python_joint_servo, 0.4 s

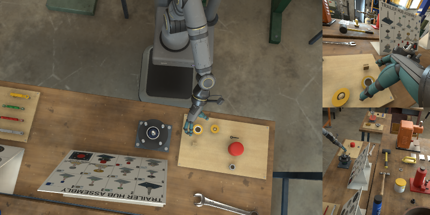R joints -17 5 6 130 97 -25 -27, 489 122 65, 38 37 -85, 70 -72 0, 81, tips 13 -11 103, 20 88 105, 5 89 106. Torso joints 504. Base. Camera 685 -26 1172, -23 -1 -97, -8 100 1
arm.servo_j([-0.303, 0.093, 0.109, 2.265, 1.685, -0.437, -0.469])
arm.gripper.move(0.081)
arm.move_thumb(0.013, -0.011, 0.103)
arm.move_index(0.020, 0.088, 0.105)
arm.move_middle(0.005, 0.089, 0.106)
torso.move(0.504)
base.move(0.000, 0.000, 0.000)

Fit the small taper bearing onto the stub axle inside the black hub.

arm.servo_j([-0.307, 0.123, 0.105, 2.276, 1.594, -0.435, -0.371])
arm.move_thumb(0.013, -0.010, 0.103)
arm.move_index(0.020, 0.090, 0.105)
